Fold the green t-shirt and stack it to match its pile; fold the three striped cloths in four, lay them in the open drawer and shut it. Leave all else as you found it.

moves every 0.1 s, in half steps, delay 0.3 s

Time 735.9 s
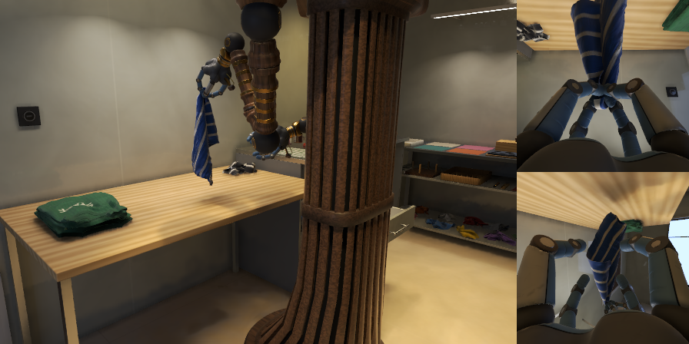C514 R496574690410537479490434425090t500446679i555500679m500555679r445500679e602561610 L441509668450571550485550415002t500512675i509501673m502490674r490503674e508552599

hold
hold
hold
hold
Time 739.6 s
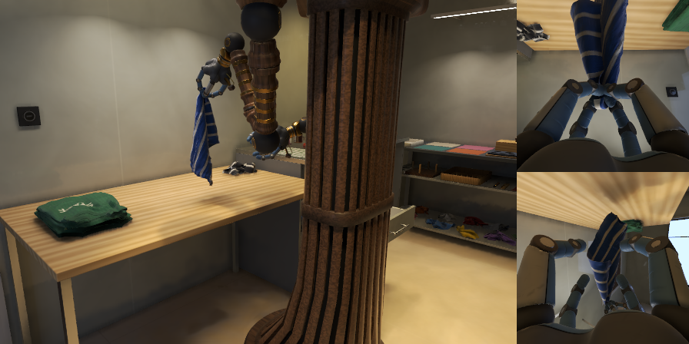C514 R496574690410537479490434425090t500446679i555500679m500555679r445500679e602561610 L441509668450571550485550415002t500512675i509501673m502490674r490503674e508552599

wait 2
R486496495500508503500 L495498507500490500500
R473492496501516506500i499500500m500499500r501500500 L491496520500480500500
R469492495501518506500 L490496525500478500500
R469492495501520506500e518492478 L493496524500478500500
R469492495501520506500e519490477 L491496523502478501500
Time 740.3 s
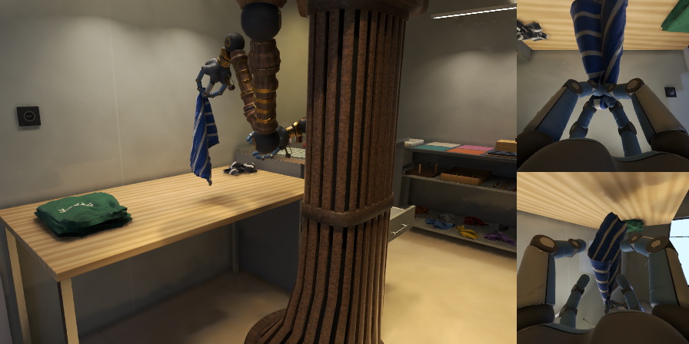C514 R495574690409536481489434425090t500446679i555500679m500555679r445500679e603561609 L440509669448571548488550414002t500512675i509501673m502490674r490503674e508552599

R469492495501520506500i499500500m500499500 L490496525502478501500
R469492495501520506500t500501500 L490496525500478500500
R469492495501520506500e516494484 L491498523500480500500
R469492495501518506500e525494493 L488496524502480501500
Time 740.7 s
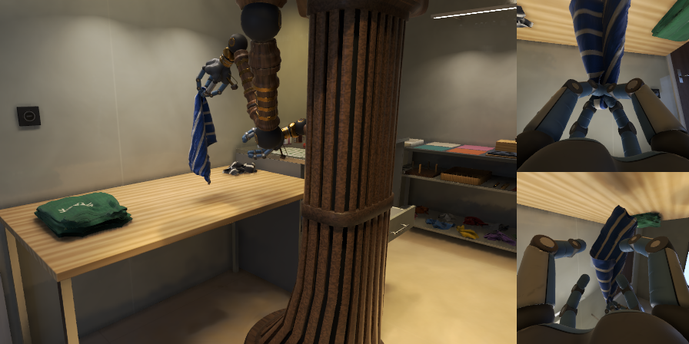C514 R487572690406533494481434427089t500446679i554500679m500554679r446500679e606559604 L438508675441571539503550413002t500512675i509501673m502490674r490503674e510548605

R470494494503518507500e517494490 L488496524502478501500e522476531
R469494495503520507500t500501500r501500500 L491496523500478500500e535470534
R469492495501520506500 L493496524500478500500e535468534
R469492495501520506500 L491496523499478502500e521470532
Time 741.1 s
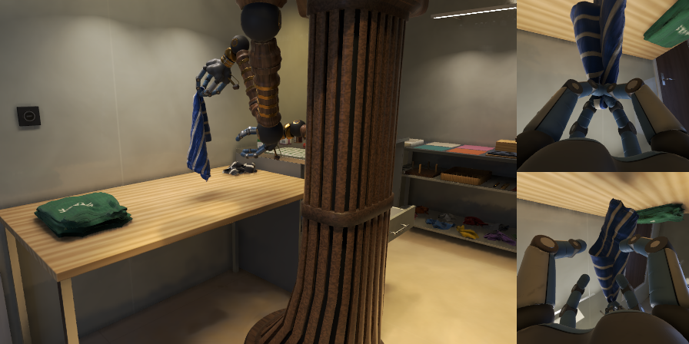C514 R480571690405529508474433430087t500446679i553500679m500553679r446500679e609558601 L435508680435571529517550415002t500512675i509501673m502490674r490503674e512544611

R472494495501518506500e500498493 L489496522499480502500e509476529
R482496494500510503500e511502508 L494496513502488501500
Re516502519
Re519502521
